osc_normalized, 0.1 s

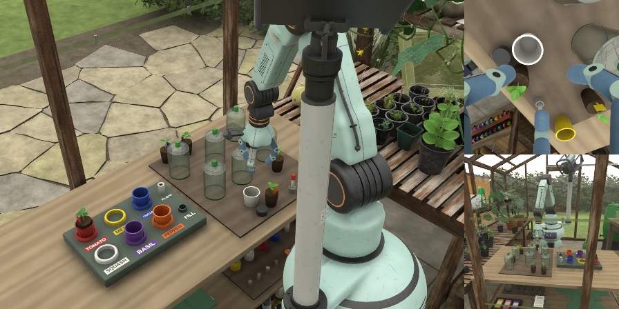R 387 -104 156, 6 -2 -100, 50 -87 5, 61, tips 0 -38 147, 33 19 147, -33 20 147. Base. Camera -423 753 1076, 58 -55 -60, -68 -73 1

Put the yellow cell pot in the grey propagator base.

[-0.033, -0.149, -0.026, 0.009, 0.017, 0.000, 0.15, 0.000, 0.000, 0.000, 0.000, 0.000, 0.000, 0.000, 0.000, 0.000, 0.000, 0.000, 0.000]
